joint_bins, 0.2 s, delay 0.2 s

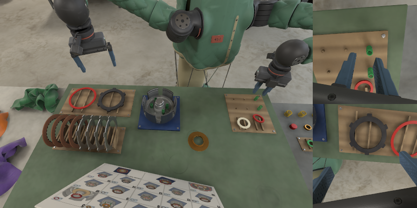R joints 54 130 -41 124 120 -93 5, 326 -665 231, 0 0 -100, 0 -100 0, 110. L joints 103 33 -91 130 -78 88 -118, 513 0 68, 0 -1 -100, 57 82 -1, 30. Torso joints 476. Camera 839 -536 629, -56 10 -82, 24 97 -5

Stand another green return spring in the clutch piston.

128 128 128 128 128 128 128 255 127 128 128 128 128 128 126 69 128
